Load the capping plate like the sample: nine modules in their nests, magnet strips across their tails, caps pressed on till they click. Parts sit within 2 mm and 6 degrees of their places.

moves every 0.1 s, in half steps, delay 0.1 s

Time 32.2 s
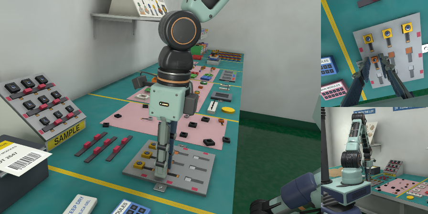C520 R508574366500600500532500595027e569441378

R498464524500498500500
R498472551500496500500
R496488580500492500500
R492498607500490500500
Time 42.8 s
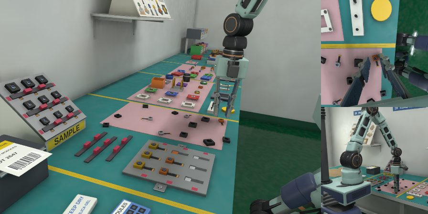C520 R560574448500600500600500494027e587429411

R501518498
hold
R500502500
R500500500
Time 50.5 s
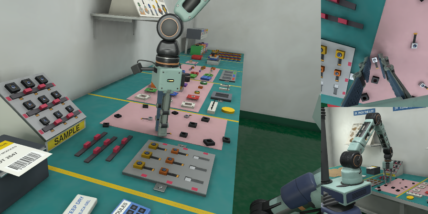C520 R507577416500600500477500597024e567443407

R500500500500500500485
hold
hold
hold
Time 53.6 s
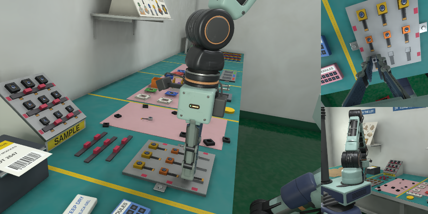C520 R521575362501600500532500595013e575437376

R500508500
R500508500
R500504500
R500502500
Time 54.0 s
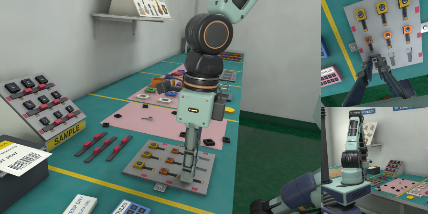C520 R521576362500600500532500595013e574437376

hold
hold
R500502500500500500511
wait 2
R500500500
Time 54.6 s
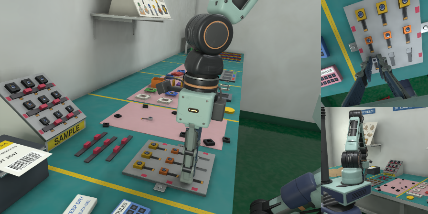C520 R521576362500600500532500595024e574437376

R500492500
R500478500
R499468506500506500500
R495464518500516500500
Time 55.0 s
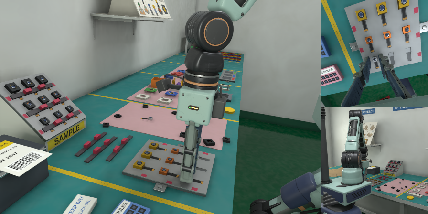C520 R521573362500600500532500595024e577435376

R488472539500538500500
R481486560500562500500
R476498578500580500500
R474502590500592500500
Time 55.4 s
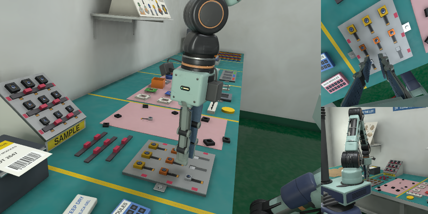C520 R518568372500600500563500578024e578434379

R472502594500596500500
R472500594500596500500
R473500597500598500500
R474500595500596500500
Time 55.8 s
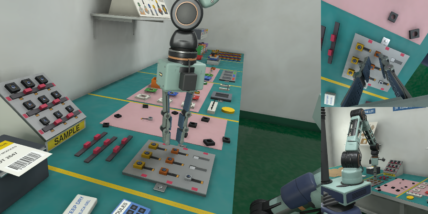C520 R513568393500600500599500517024e573437382

R473500597500598500500
R473500592500596500500
R472500594500598500500
R473502597500598500500
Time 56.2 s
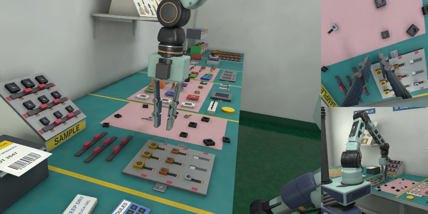C520 R507568413500600499584499446024e566442385

R474502595500598500500
R473502592502596501500
R475506584502586501500
R481514569500570500500
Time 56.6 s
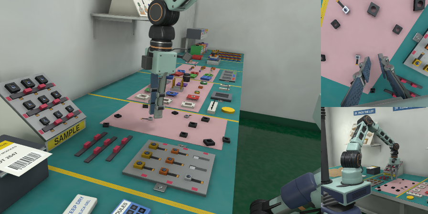C520 R501569434500600500526500404024e558451389

R487518545500548500500
R494516524502526501500
R498510508
R501504503502502501500
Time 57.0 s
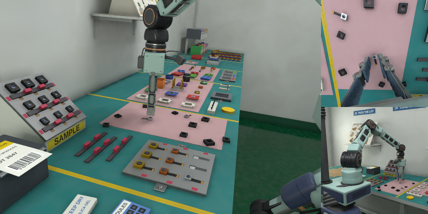C520 R499572442500600500496500400024e554456391

hold
hold
hold
R501510498
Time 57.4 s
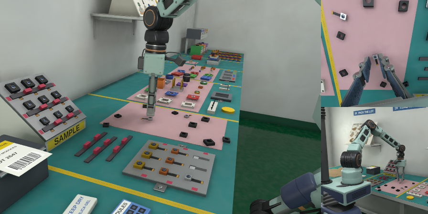C520 R499572442500600500495500400024e554456391

R501518498
R501522498
R500518500
R500510500
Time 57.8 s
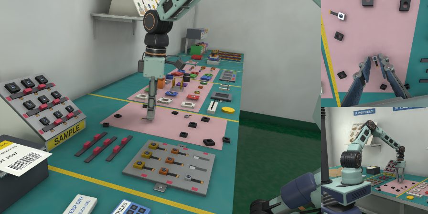C520 R499576442500600500496500400024e553458391

hold
hold
hold
R500500500500500500485
hold
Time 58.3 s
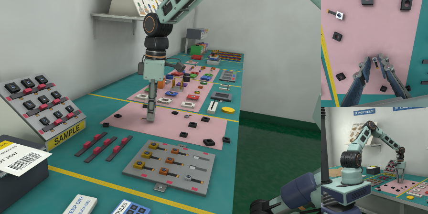C520 R499577442500600500496500400024e553458391

hold
hold
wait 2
R500500500500500500495
hold
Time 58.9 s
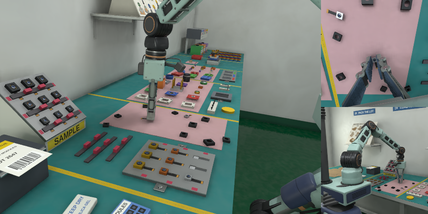C520 R499577442500600500496500400013e553458391

hold
hold
hold
R500486500
R501470498500498500500
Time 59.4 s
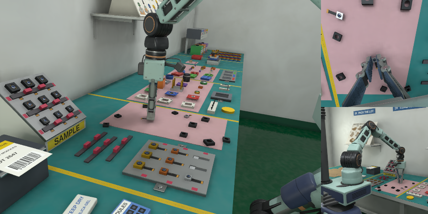C520 R499576442500600500496500400013e553458391

R503462490500488500500
R507468479500474500500
R516482458500450500500
R523494440501428498500
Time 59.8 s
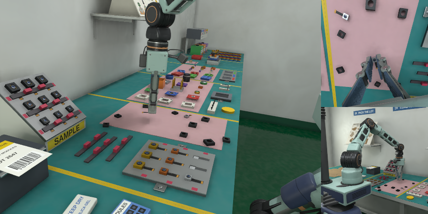C520 R501569437500600500517500401013e558451389

R528498427501414498500
R529500420500406500500
R532500420500402500500
R532500420501402498500
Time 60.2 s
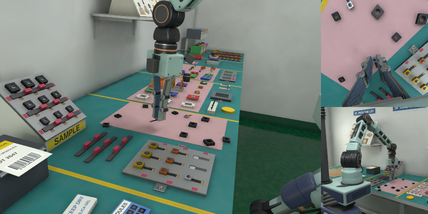C520 R507569421499600500576501435013e566442386

R530500419501404498500
R532500420499404497500
R533498418498402499500
R531498417500402500500
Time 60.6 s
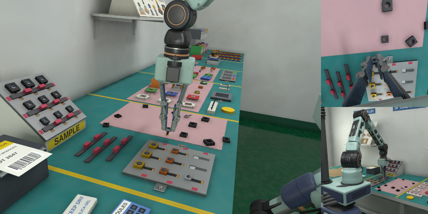C520 R514569403500600500600500503013e573436385

R532500420500402500500
R532502420501402498500
R531502421500404500500
R531502421498406499500
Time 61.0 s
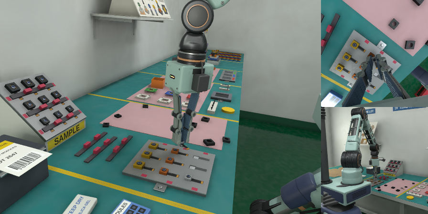C520 R521569385500600501571500570013e579433383

R526508435498424499500
R520516450501440498500
R512518470500464500500
R504514488498486499500
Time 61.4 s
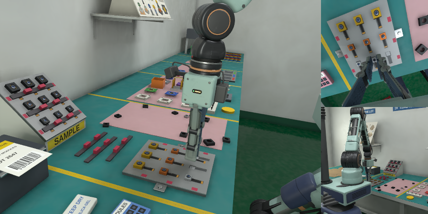C520 R525572374500600501533499594013e579433382

R501506498498496499500
hold
hold
R500500500
R500502500
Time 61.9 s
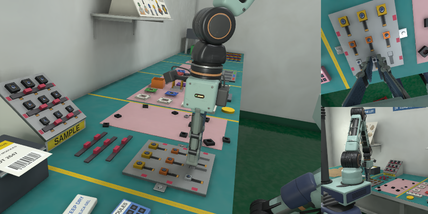C520 R525573374500600500531500595013e578433382

R501508498
R501514498
R500514500
R500512500
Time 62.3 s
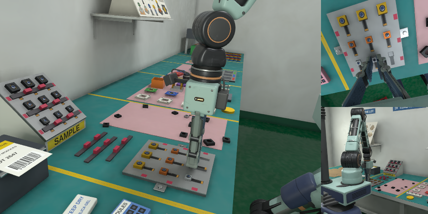C520 R525575373500600500531500595013e577434382

R500508500500502500500
R500506500
R500504500
R500502500
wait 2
R500502500500500500511
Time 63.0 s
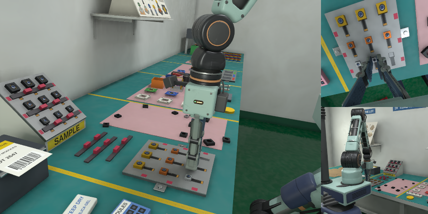C520 R525576373500600500532500595013e576435382

hold
R500500500
hold
R500492500
